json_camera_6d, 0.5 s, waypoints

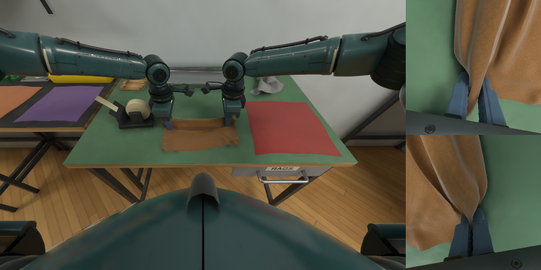R 92 -48 551, 0 65 76, 0 -76 65, 3. L -124 -39 544, 0 64 77, -1 77 -64, 13. Base. Head 0 50. Camera 1226, 0 -64 -77
{"right": {"position": [0.092, -0.048, 0.551], "rotation": [-1.000, 0.003, 0.003, 0.000, -0.761, 0.649], "gripper": 0.003}, "left": {"position": [-0.124, -0.039, 0.544], "rotation": [1.000, 0.005, -0.007, -0.009, 0.772, -0.635], "gripper": 0.013}, "base": [0.000, 0.000, 0.000], "head": [0.001, 0.872]}

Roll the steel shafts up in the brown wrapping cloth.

{"right": {"position": [0.092, -0.048, 0.552], "rotation": [-1.000, 0.004, 0.004, -0.001, -0.760, 0.650], "gripper": 0.000}, "left": {"position": [-0.124, -0.039, 0.544], "rotation": [1.000, 0.005, -0.007, -0.009, 0.772, -0.635], "gripper": 0.006}, "base": [0.000, 0.000, 0.000], "head": [0.003, 0.872]}
